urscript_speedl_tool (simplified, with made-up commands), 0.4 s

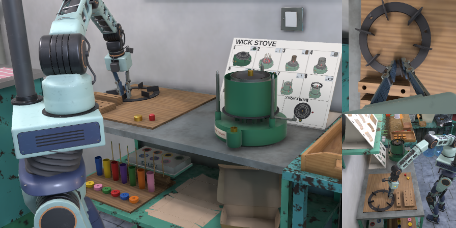R -223 513 1866, 8 97 24, 95 0 -32, 20. Base. Camera 1408, -2 31 95, 100 5 0

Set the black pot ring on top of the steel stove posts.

speedl(in_tool([0.000, 0.000, 0.000, 0.00, 0.01, 0.00]), a=5)
rq_move(254)
set_base([0.000, 0.000, 0.000])
